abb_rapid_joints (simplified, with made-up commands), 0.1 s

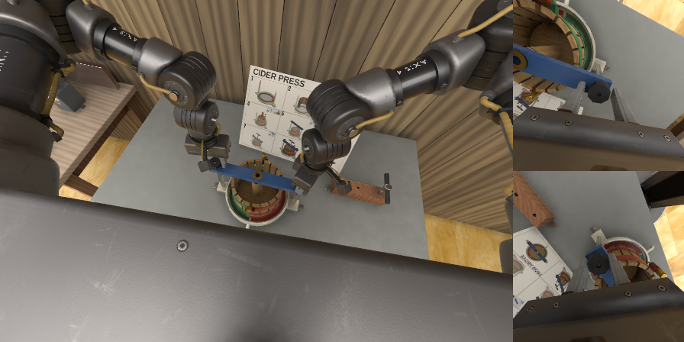R joints 97 8 -113 127 -68 -8 142, 360 -87 962, 0 0 -100, -90 44 0, 36. L joints 97 26 -116 129 -68 -9 -168, 390 188 962, 0 0 -100, -4 100 0, 47. Torso joints 821. Base. Camera 112 10 1496, 45 8 -89, 17 -99 0
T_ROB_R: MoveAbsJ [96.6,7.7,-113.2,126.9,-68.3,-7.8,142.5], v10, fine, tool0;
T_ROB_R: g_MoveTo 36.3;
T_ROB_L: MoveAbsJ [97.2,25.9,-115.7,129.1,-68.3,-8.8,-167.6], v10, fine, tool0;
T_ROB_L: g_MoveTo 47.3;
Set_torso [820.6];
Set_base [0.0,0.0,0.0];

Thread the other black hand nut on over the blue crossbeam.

T_ROB_R: MoveAbsJ [95.9,7.4,-113.5,126.4,-68.2,-8.3,165.4], v30, fine, tool0;
T_ROB_R: g_MoveTo 47.3;
T_ROB_L: MoveAbsJ [96.7,25.9,-116.0,128.7,-68.2,-9.3,-168.0], v20, fine, tool0;
Set_torso [823.8];
